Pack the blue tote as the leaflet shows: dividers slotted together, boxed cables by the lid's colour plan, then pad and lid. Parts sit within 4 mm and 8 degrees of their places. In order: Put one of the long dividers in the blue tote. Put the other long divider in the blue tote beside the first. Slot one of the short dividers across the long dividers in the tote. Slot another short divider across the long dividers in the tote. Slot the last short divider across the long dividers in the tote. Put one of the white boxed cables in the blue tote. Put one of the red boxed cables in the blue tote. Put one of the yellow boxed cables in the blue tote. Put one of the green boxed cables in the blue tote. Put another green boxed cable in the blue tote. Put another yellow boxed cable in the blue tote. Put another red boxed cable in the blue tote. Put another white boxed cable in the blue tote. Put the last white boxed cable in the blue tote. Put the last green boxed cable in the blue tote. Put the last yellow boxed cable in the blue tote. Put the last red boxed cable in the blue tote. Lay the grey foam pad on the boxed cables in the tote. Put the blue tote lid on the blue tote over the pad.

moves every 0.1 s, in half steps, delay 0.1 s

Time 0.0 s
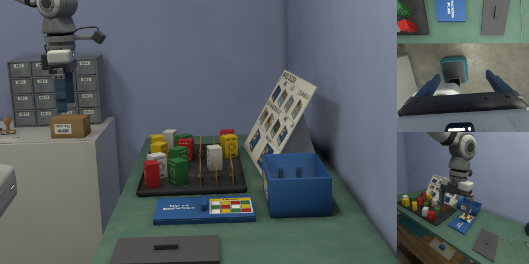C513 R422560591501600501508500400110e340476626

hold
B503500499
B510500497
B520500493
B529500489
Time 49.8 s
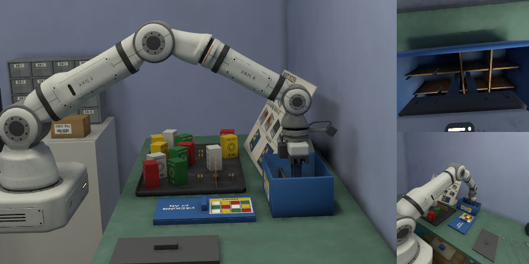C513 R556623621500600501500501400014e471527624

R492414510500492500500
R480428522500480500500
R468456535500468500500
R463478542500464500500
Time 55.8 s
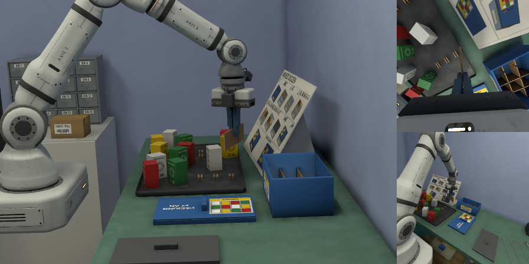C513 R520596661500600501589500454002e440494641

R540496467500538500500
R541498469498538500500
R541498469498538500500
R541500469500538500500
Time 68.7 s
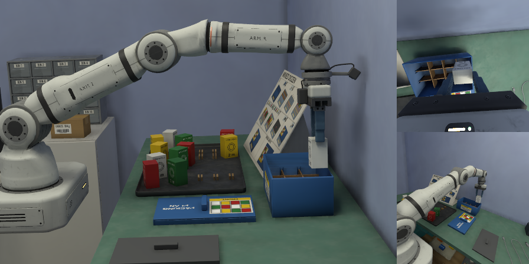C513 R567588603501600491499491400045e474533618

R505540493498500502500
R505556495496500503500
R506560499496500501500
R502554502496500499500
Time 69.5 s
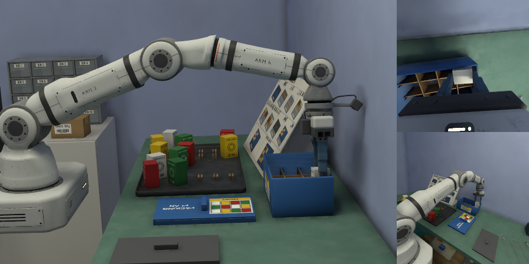C513 R568608602500599486499486401045e477538619

R499530496506500499500
R499522496508500500500
R499516496506500501500
hold
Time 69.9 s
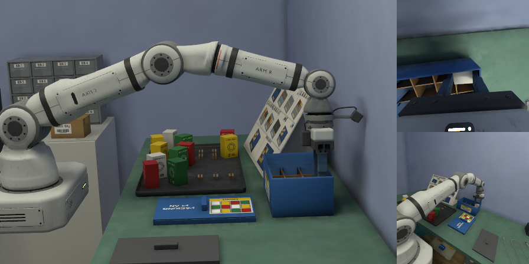C513 R568613601499599490499490401045e477540618

R500502500
hold
hold
R498500502500500500514
R499500504500500500508
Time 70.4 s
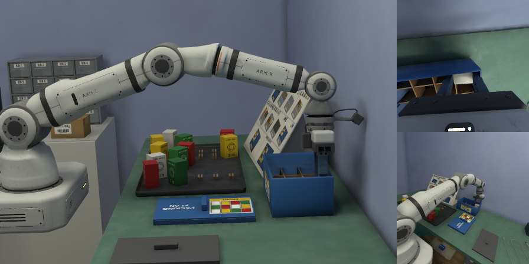C513 R568614601499600490499490400045e477541617

hold
hold
hold
hold
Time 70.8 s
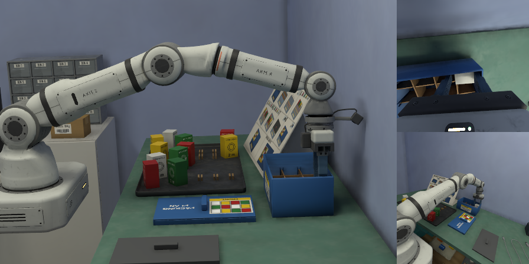C513 R568614602499600490499490400053e477540617

hold
R500480502
R496460509500498500507
R478446535502490500500
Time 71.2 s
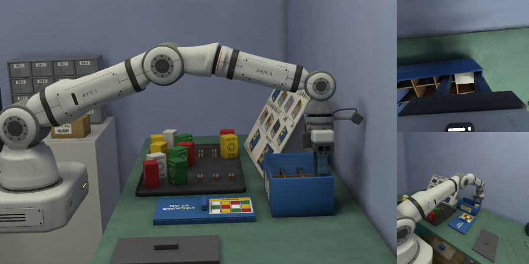C513 R568613602499600490499490400053e477540617

R461446561502482500500
R444464578502476500500
R436486586502474502500
R432498589503472504500
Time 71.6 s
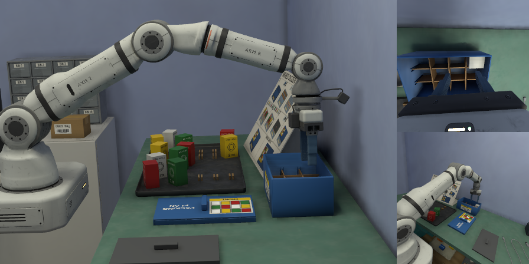C513 R561603613501600491511491401060e470524623

R434502589503470504500
R432504589502470502500
R432504589502472502500
R432502589502472502500
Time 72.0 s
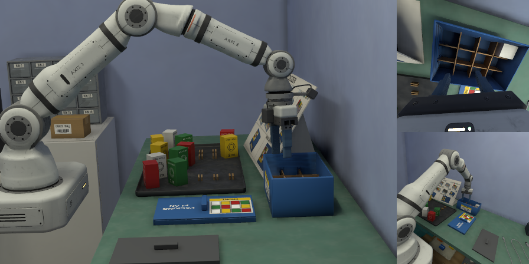C513 R546604632501600493532493405060e460510632

R434502589502472502500
R434504589502472502500
R432504589502470502500
R432504589503470504500
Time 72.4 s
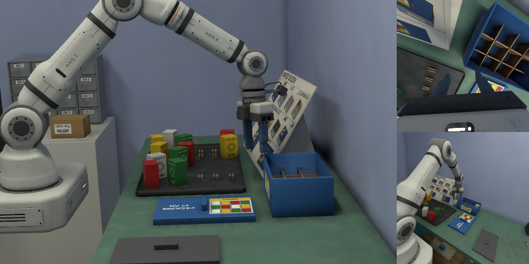C513 R532604651502600494551494414060e450501640

R432504589503472504500
R434504589502472502500
R432504589502472502500
R432502589502470502500
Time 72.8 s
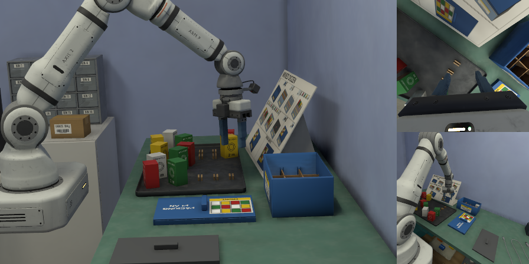C513 R515606673502600496570496429060e440495649

R432504589503470504500
R434504589505472503500
R434504587504472501500
R432504589502472502500
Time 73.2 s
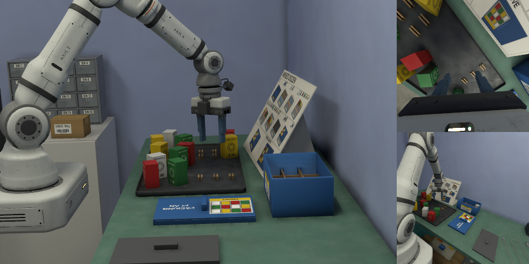C513 R500607692501600499584498446060e433493657

R434504587502472502500
R442504577502474502500
R452502565502478502500
R464502546502486502500
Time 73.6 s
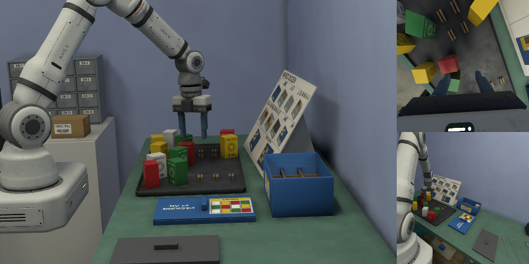C513 R488607707501600500592499462060e429493662

R479502529502492502500
R490500512
R496500503500498500500
hold
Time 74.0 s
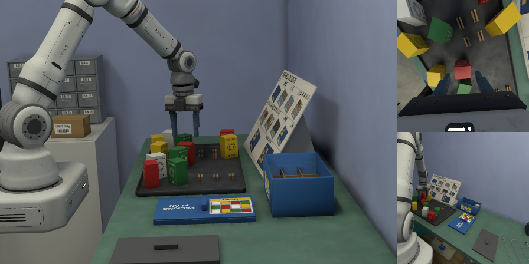C513 R483608714500600501595500469060e427493665

hold
hold
R500514498
R499530496
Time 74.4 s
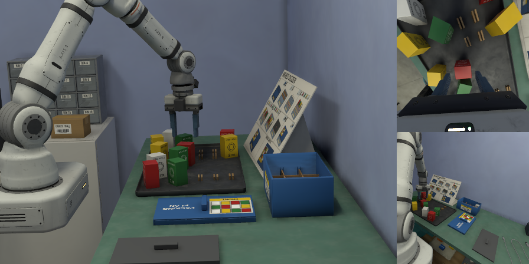C513 R483608714500600501595500469060e427493665

R499534496500500502500
R500526498500500502460
R500514500500500500460
R500506500502500500460
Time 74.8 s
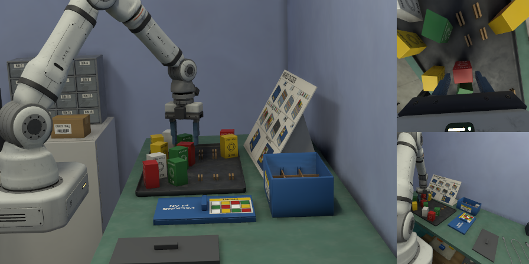C513 R483614714499600500595501469059e429495667

R500502500502500500460
R500500500500500500460
R500500500498500500490
R500500500500500500490
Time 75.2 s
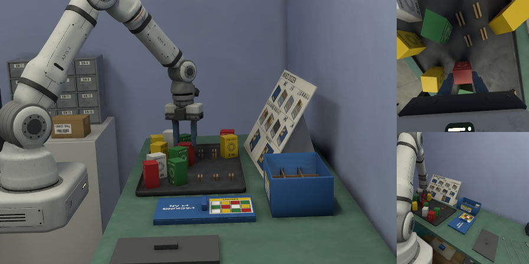C513 R483615714500600501595501469044e430496667

R500500500500500500490
hold
hold
hold
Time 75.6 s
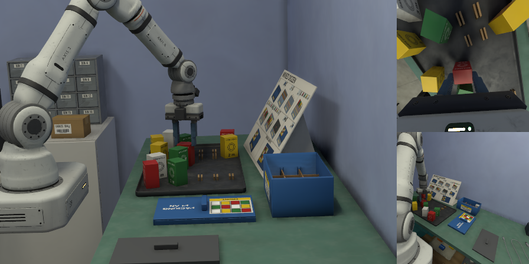C513 R483615714500600501595501469044e430496667

R500480500
R500458500
R500426500
R502406498
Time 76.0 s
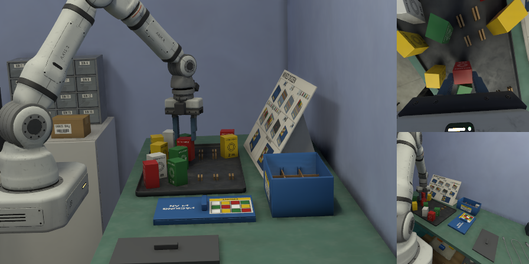C513 R483606714500600501595501469044e426493664

R508396488500506500500
R517402474500512500500
R533424453500522502500
R548450433501532504500
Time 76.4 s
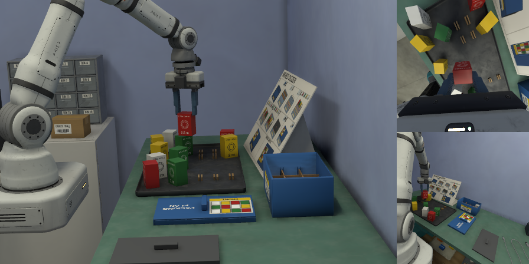C513 R485588710500600501593501464044e421488658

R554474424501536504500
R556490424500538502500
R560498425500538502500
R566500424502538502500
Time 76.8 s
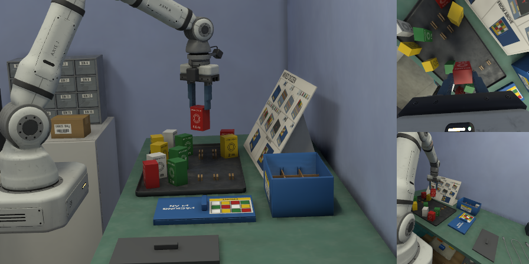C513 R499583692497600503578504437044e425487650

R572500422502536502500
R577500424502536500500
R579500427500536500500
R580500429500534502500
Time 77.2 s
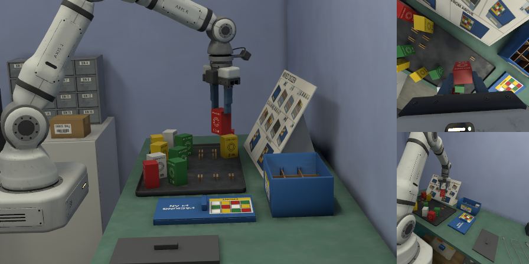C513 R515583676497600505558506418044e435491645

R582500431502534502500
R584500432502534500500
R585500434502532500500
R587500436502530500500
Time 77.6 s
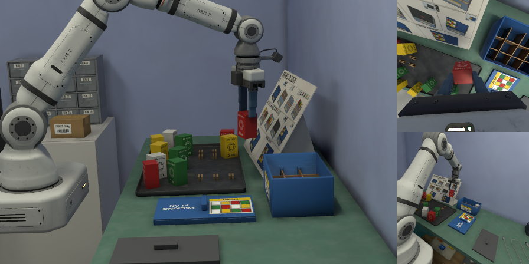C513 R531583663497600508538508408044e444497641

R588500438502530500500
R590500439502530500500
R590502441502528500500
R588506442502528500500
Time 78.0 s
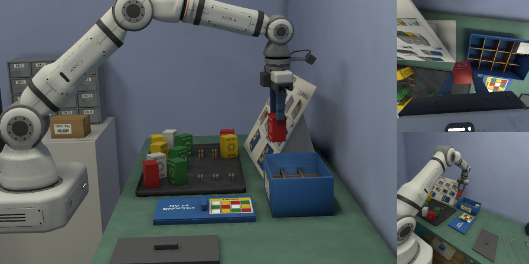C513 R550582650499600510517510402044e458509636

R575514448502526500500
R561518459502520500500
R538520476500512498500
R518520488500506498500
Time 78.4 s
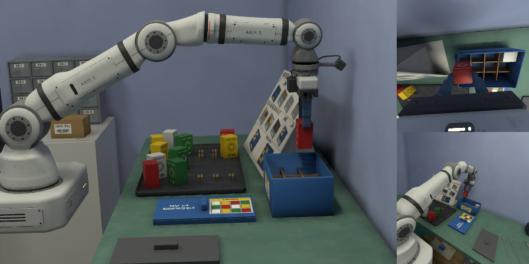C513 R566586640500599511500511401044e472527631

R505510495
hold
R500500500
hold
hold
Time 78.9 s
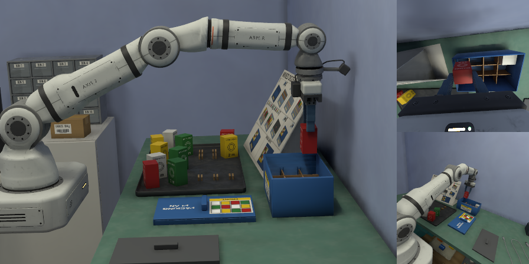C513 R567588639501599511499511401044e474531630

hold
R499516506500500502500
R500536512501500504500
R502554510503500504500
R505560503504500501500
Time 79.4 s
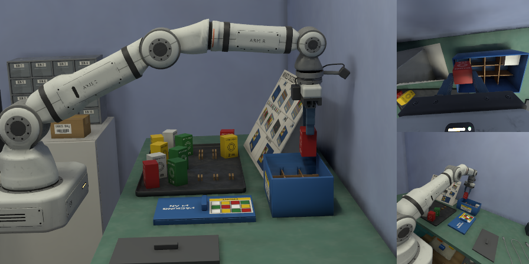C513 R567591640499599511499511401044e475533630

R504554497504500499500
R502548498504500499500
R500544498506500499500
R500540498
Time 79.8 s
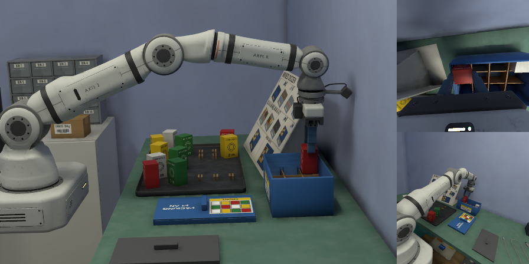C513 R568603640499599514498514401044e476536630

R498534502498500500500
R499528506494500501500
R499522506492500500500
R500518502
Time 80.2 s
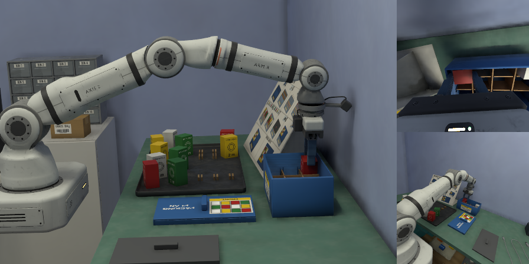C513 R568612641499599513498513401044e477538631

hold
R500502500
R498498500498500500500
hold
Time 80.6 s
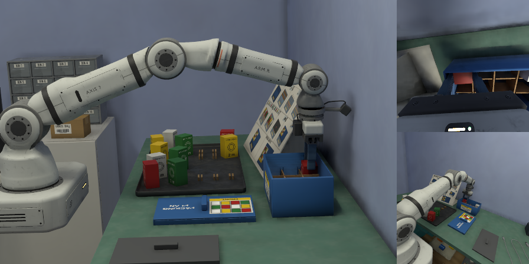C513 R568614641499599512498512401044e477538631

hold
R500500498500500500514
R501500496500500500509
hold
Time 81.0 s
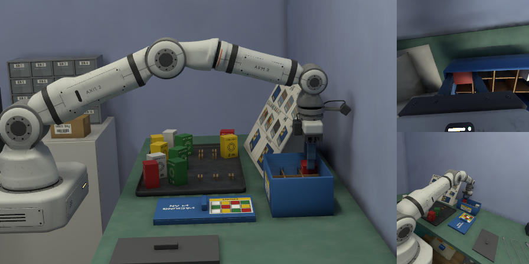C513 R568614641499599511498511401044e477538631

hold
hold
hold
hold
R500480498
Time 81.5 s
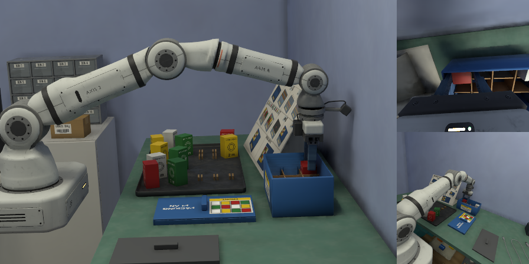C513 R568614640499599511498511401053e477539631

R499458494
R498426490
R499408486
R501394484
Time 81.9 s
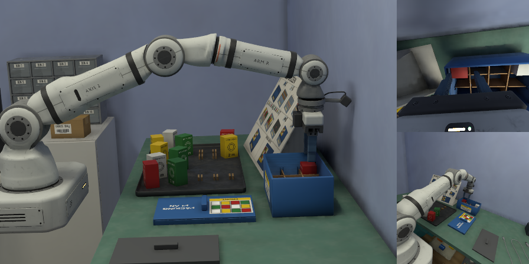C513 R568605639499599511499511401053e476536630

R497394486500500500507
R491400498500504500500
R480412512500508500500
R463448538498516500500
